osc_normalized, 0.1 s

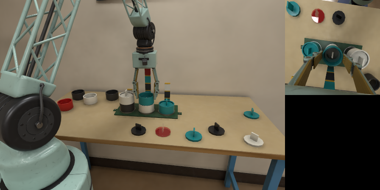R 536 -354 891, 0 0 -100, 23 97 0, 88. Base. Camera -392 -301 1289, 92 -3 -39, -5 -100 -3

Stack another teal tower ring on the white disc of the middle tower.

[0.000, 0.000, -0.008, 0.000, 0.000, 0.000, 0.11, 0.000, 0.000, 0.000]
